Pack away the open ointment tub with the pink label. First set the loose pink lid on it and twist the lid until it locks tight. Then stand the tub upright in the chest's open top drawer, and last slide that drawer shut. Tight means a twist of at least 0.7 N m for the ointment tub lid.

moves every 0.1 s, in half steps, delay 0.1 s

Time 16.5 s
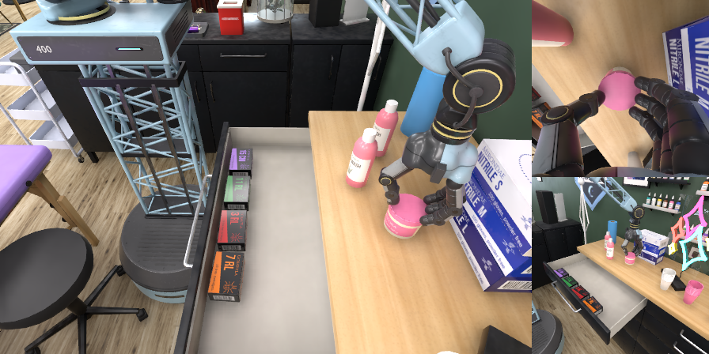C546 R582624350501600500584499445050t500462675i530531678m500535675r470528677e495496400

R499548506502594502500
R501548506500596500500
R501550506500596500500
R503552506502594500500
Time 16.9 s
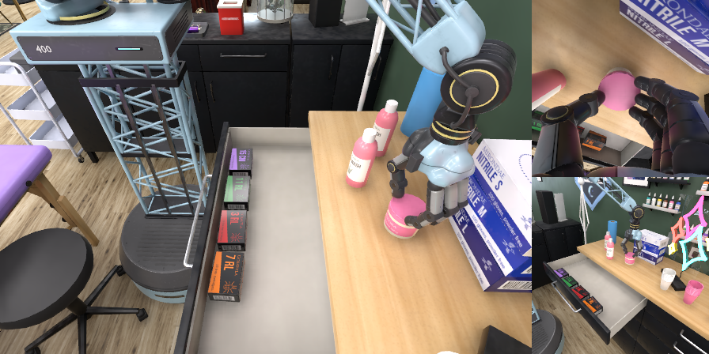C546 R581624350501600500529499404050t500462675i530531678m500535675r470528677e498497406

R504554504502594502500
R504556504500594502500
R506556505500594500500e525538531
R506558503500596500500
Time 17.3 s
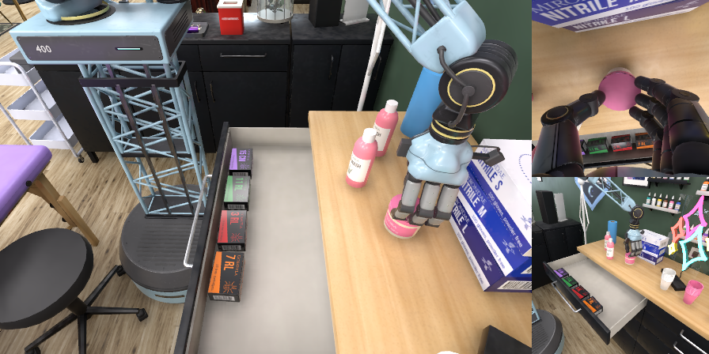C546 R581624351500600499461500408050t500462675i530531678m500536675r470528677e501499412

R506558503502596500500
R504558500502592500500
R504560500502590500500
R502558498502584500500
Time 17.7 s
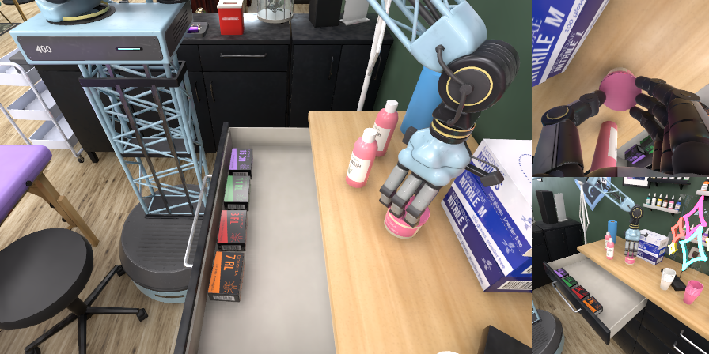C546 R582624351500600500412499453050t500463675i530532678m500537675r470529677e504502417

R502558498500574498500
R500558498500558498500
R498558502502544498500
R498558504502526500500
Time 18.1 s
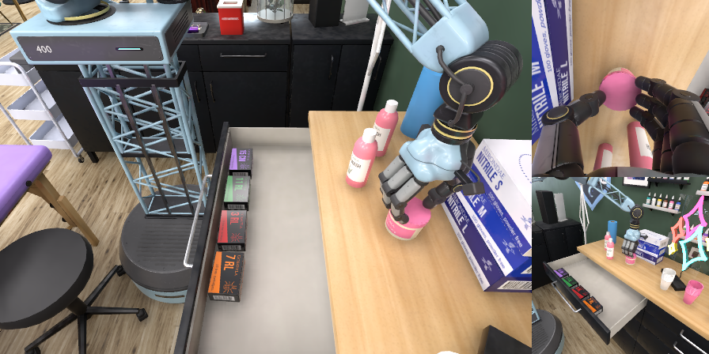C546 R582624350500600499400500494050t500463675i530532678m500536675r470529677e505504419

hold
hold
R497562506
R497564506502506500500
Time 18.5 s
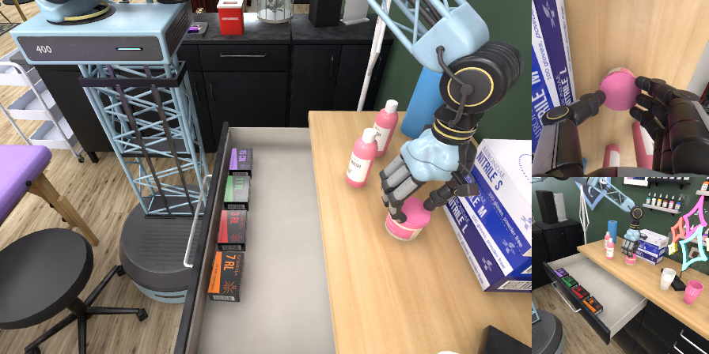C546 R582624350500600499400500497050t500463675i530532678m500536675r470529677e505504420

R497564506502516500500
R497564506502526498500
R497564506502522498500
R497564506502512500500
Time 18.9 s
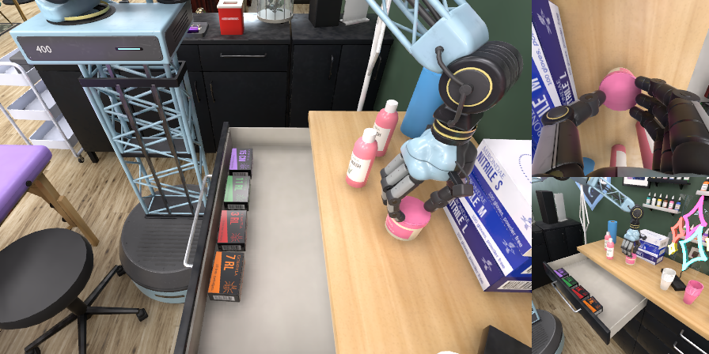C546 R582624350500600499400500508050t500463675i530532677m500536674r470529677e506504420

hold
hold
R499566506
R499568506502506500500
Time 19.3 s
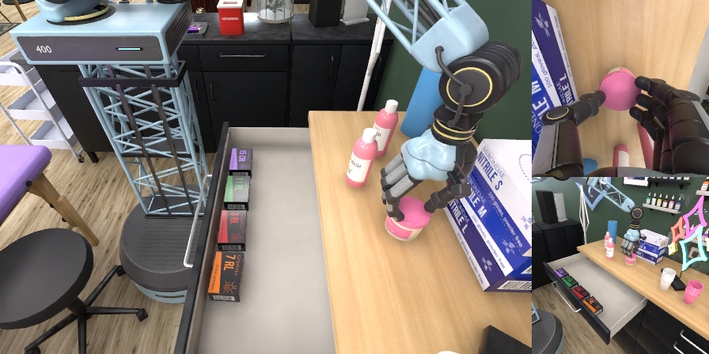C546 R582624350500600499400500509050t500463675i530532678m500536674r470529677e506504420

R497568506502518500500
R497568508502528498500
R497568506502524498500
R499568506502512500500
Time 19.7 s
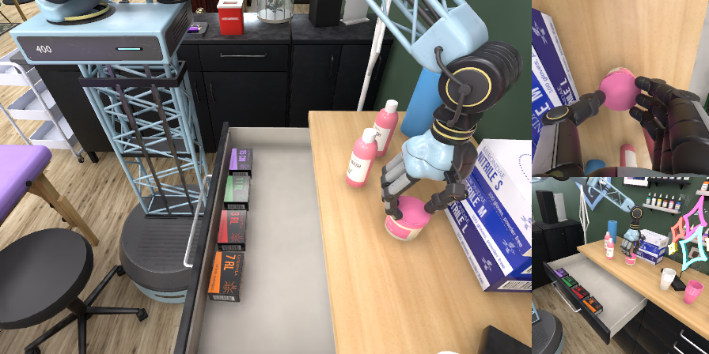C546 R582624350500600499402500521050t500463675i530532677m500536674r470529677e506505421

hold
hold
R497570506
R497572506502506500500
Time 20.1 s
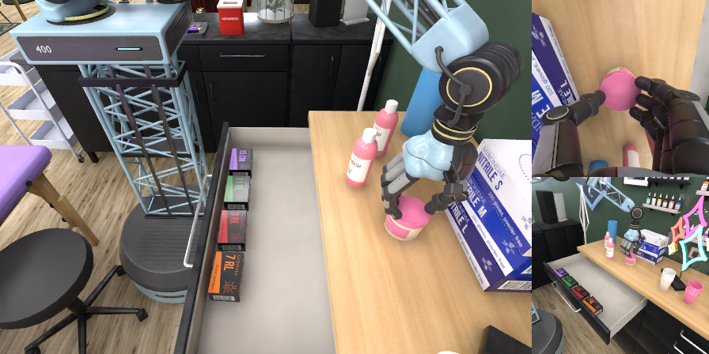C546 R582624350500600499402500521050t500463675i530532677m500536674r470529677e506505421

R497572506502520500500e511536507
R499572506502532500500
R499572506502524500500
R497572506502512500500
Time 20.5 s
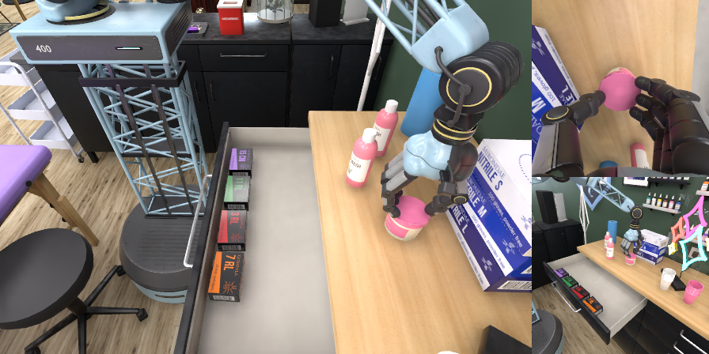C546 R582624350500600499406500533050t500463675i530532677m500536674r470529677e507506422

hold
hold
R497542506t500505500r500499501
R497512506t500502500i500501501m500500504r500503501
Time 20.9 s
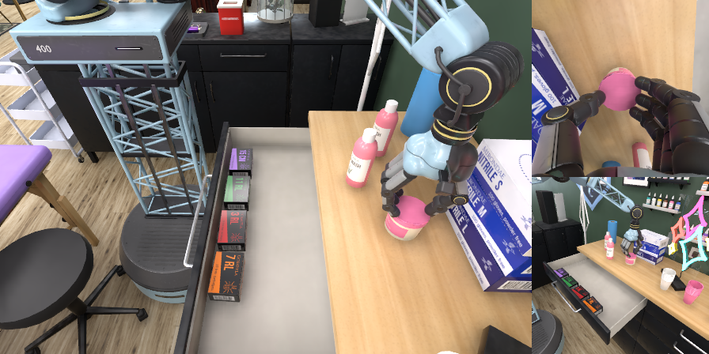C546 R582624351500600500406500534050t500462675i530531678m500535675r470528677e507506422

R497498506t500498501i500506501m500503504r500509501
R497490506500502498500t500498500i500505500m500501502
R498482504496496498500t500494500i500508500m500506501r500509500
R500478502492486495500t500492500i500509500m500508500r500509500
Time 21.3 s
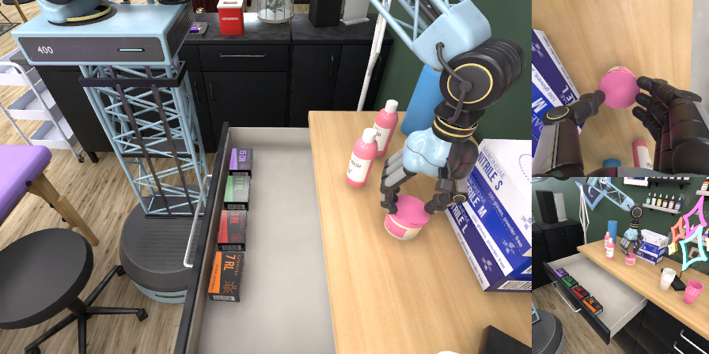C546 R581622351500600499406500534053t500461676i530537678m500537678r470537678e506502424

R498484502486472495500t500490500i500511500m500510500r500511500
R494490501482460494500t500489500i500511500m500511500r500511500
R496494504479452492500t500488500i500511500m500511500r500512500
R496496504479450492500t500487500i500512500m500512500r500512500
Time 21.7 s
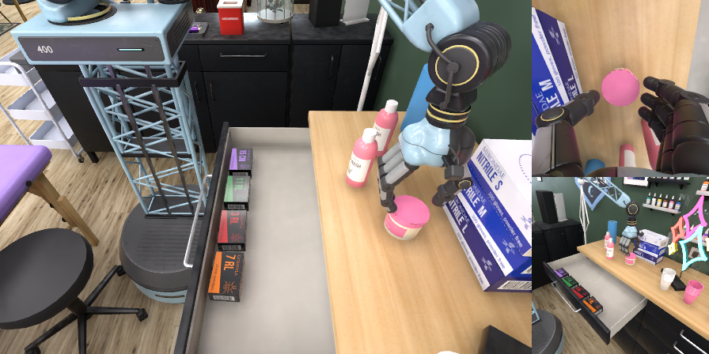C546 R581619351507599488401508507077t500450676i530549678m500549678r470549678e504493430

R494498503479448492500t500488500i500511500m500511500r500511500
R494498501477448492500
R494498501477450490500
R494498503477450490500
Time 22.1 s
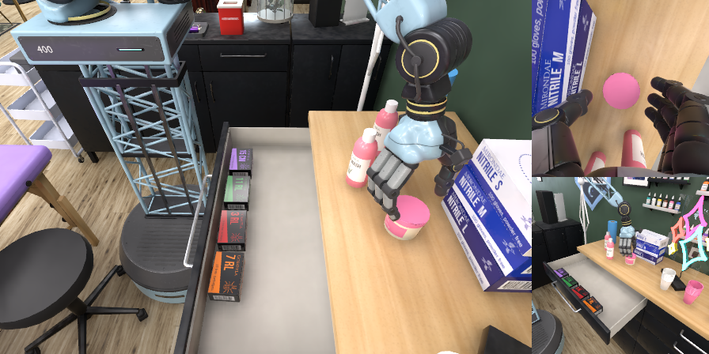C546 R581618351520595478406512467098t500439676i530560678m500560678r470560678e500482431

R494500501479450492500
R494500499479450492500
R494500499479450492500
R492500499479452490500
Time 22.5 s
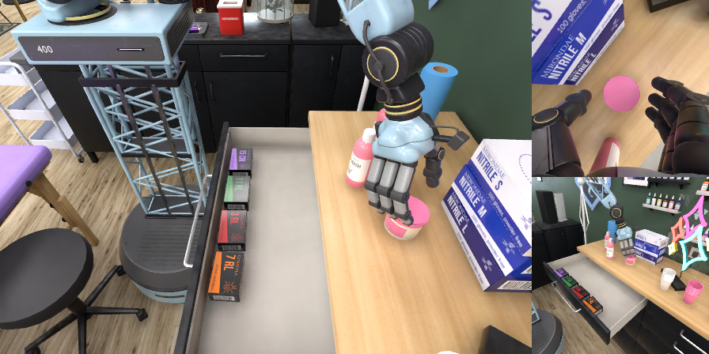C546 R580618351535589473426509433099t500438676i530560678m500560678r470560678e492473422

R492500499481454490500
R494500499483456492500
R496500500486464495500
R498500500490474495500
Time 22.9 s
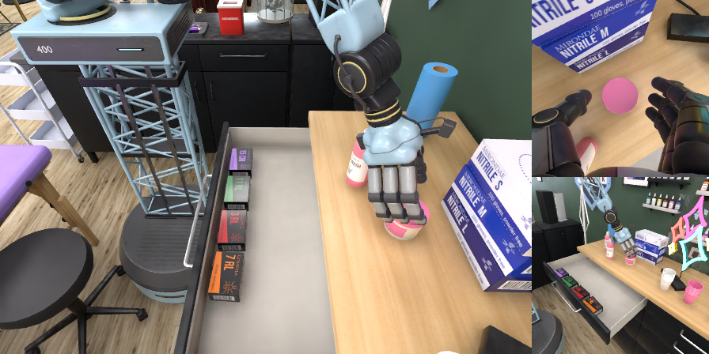C546 R579618351548584474451501413099t500438676i530560678m500560678r470560678e482469404

R498500500496484496500
hold
R498502500500498498500
hold
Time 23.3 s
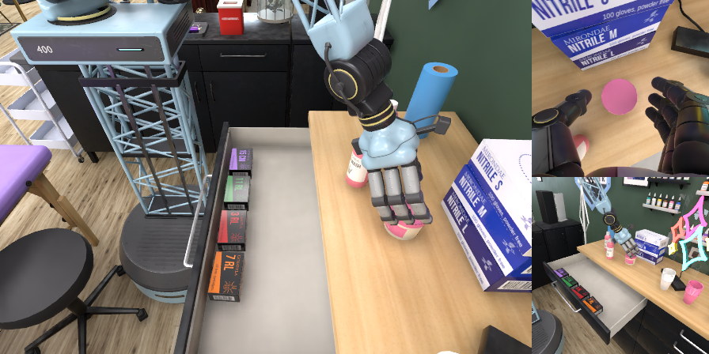C546 R579618351552582475458500409099t500438676i530560678m500560678r470560678e478469398

hold
hold
R498500498
hold
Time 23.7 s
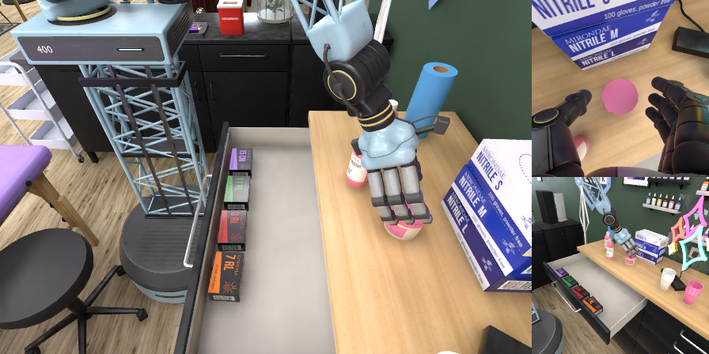C546 R579618351552582475458500409099t500438676i530560678m500560678r470560678e478469398

R498498498
hold
R498500500
hold
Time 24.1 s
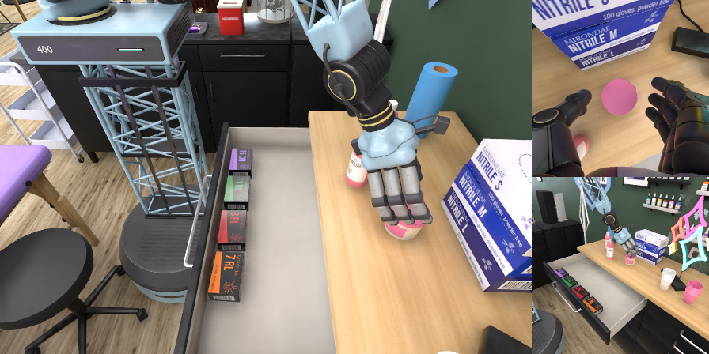C546 R579618351552582475458500409099t500438676i530560678m500560678r470560678e478469397

hold
R502510498
R504524498
R506538497
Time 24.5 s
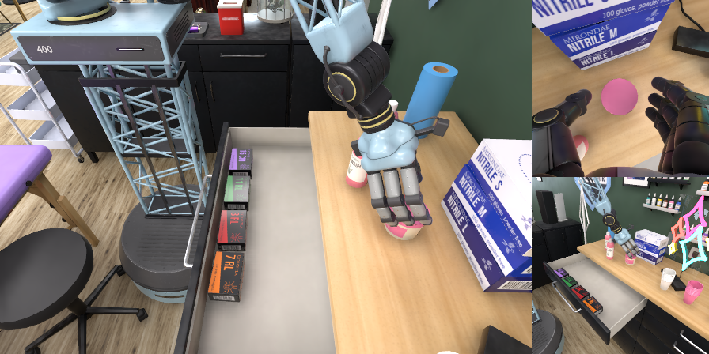C546 R579620351552582475458500409099t500438676i530560678m500560678r470560678e479471397

R506546497
R504546498
R502542500
R500536500
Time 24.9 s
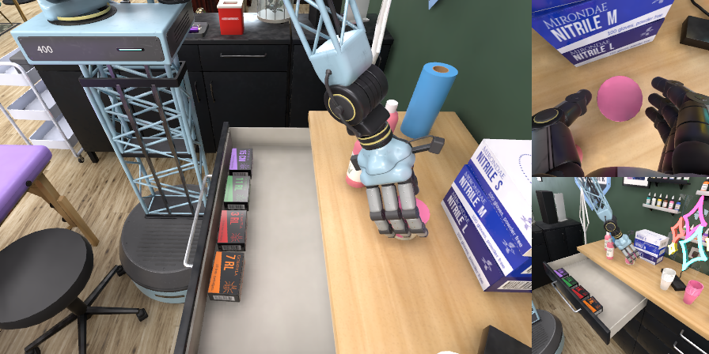C546 R581630350552582475458500409099t500438676i530560678m500560678r470560678e482478394

R500530500
R500516502
hold
hold
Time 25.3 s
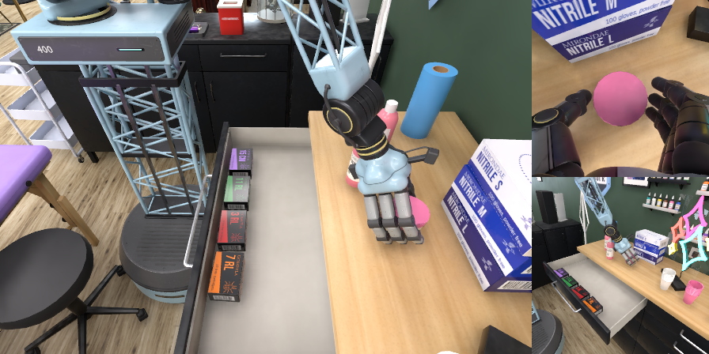C546 R581634351552582475457500409099t500438676i530560678m500560678r470560678e483481393

Rt500504500i500499500m500498500r500499500
Rt500508500i500495500m500494500r500495500
Rt500511500i500492500m500491500r500492500
Rt500510500i500489500m500489500r500489500
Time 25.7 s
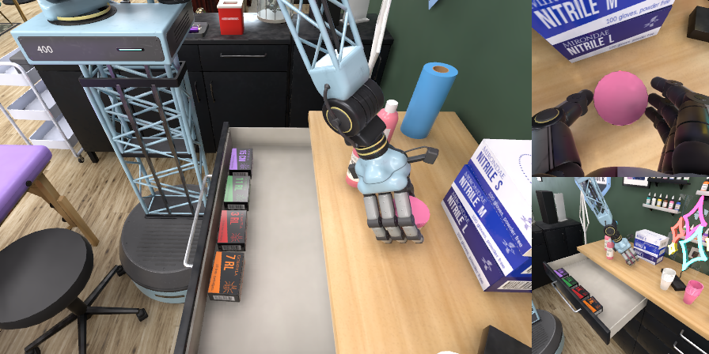C546 R581634351552582475457500409088t500444676i530556678m500555678r470556678e483481393

Ri500489500m500489500r500489500
Rt500506500i500488500m500489500r500488500
Rt500508500i500488500m500488500r500488500
Rt500501500i500495500m500499500r500495500
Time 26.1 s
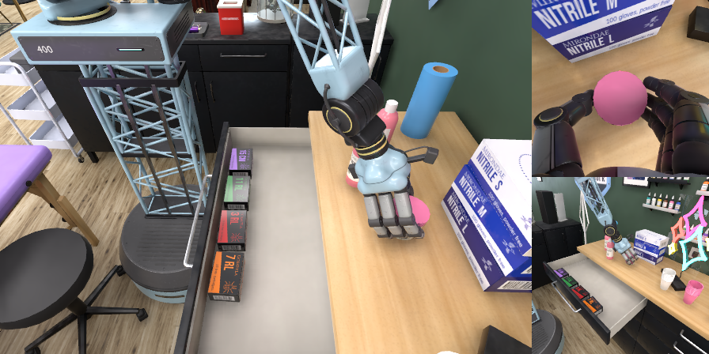C546 R581634351552582475457500409071t500451676i530542678m500545678r470542678e483481392

Rt500507499i500500499m500497499r500500499
Rt500514498i500498499m500493499r500498499
Rt500520497i500494499m500489499r500494499
Rm500487498
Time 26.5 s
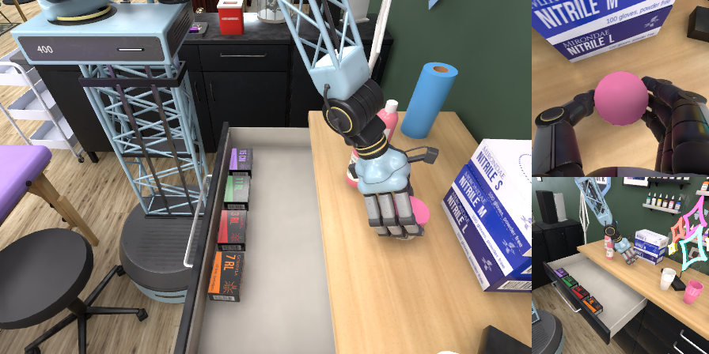C546 R581634351552582475458500409070t500454676i530541678m500547678r470540678e483481393

Rt500520497i500490499m500483498r500491499
Rm500482498
hold
Rt500520496
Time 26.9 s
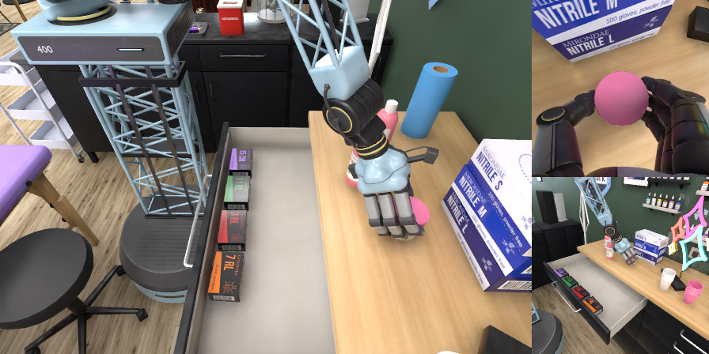C546 R580634351552582475458500409069t500454676i530540678m500546678r470539678e483481393

hold
hold
R500498502
hold
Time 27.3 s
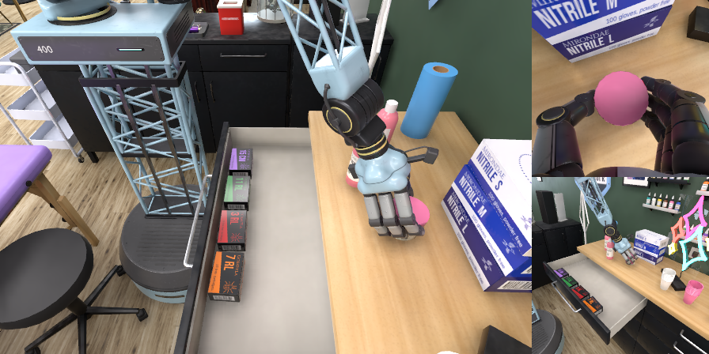C546 R581634351552582475458500409069t500454676i530540678m500546678r470539678e483481393

hold
hold
R498480500
R492460501502502500500
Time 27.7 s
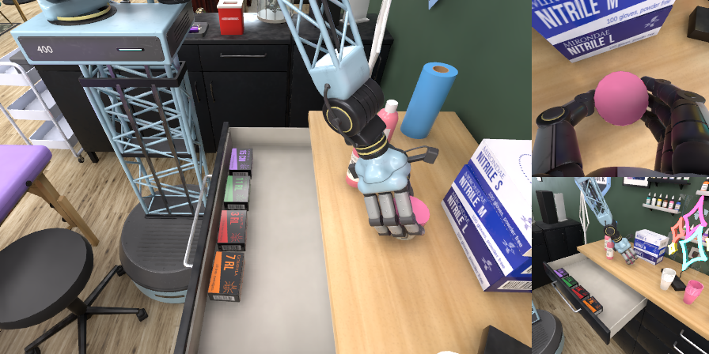C546 R581633351552582475458500409069t500454676i530540678m500546678r470539678e483480393

R466444501
R436444502500504500500
R409462501500506500500
R393486501500506500500
